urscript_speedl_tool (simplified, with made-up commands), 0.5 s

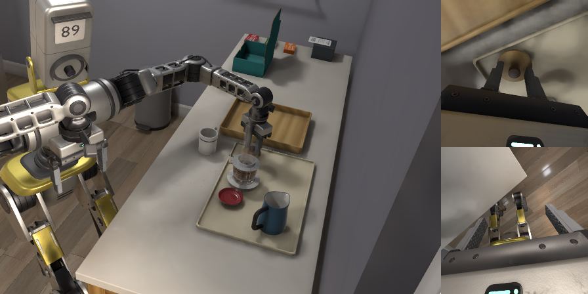R -258 733 835, 0 100 0, -68 0 -73, 110. L 213 971 1330, 0 100 0, 62 0 -79, 40. Base. Camera 1005, 6 59 80, 100 -10 0

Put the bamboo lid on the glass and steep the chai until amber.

right: speedl(in_tool([0.000, 0.000, 0.000, 0.00, 0.00, 0.00]), a=5)
right: rq_move(0)
left: speedl(in_tool([0.000, 0.000, 0.000, 0.00, 0.00, 0.00]), a=5)
left: rq_move(255)
set_base([0.000, 0.000, 0.000])
